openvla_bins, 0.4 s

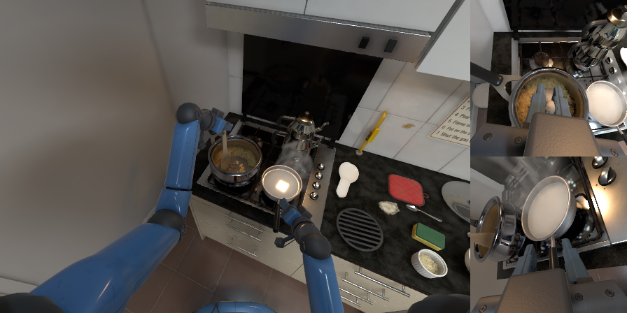R 197 185 773, -8 -26 96, 76 61 22, 42. L -31 -120 812, 47 1 88, 77 49 -41, 14. Base. Head 0 50. Camera 911, 0 -64 -77

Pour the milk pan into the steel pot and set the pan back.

128 128 128 128 128 128 115 160 139 119 128 128 128 1 128 128 128 128 128
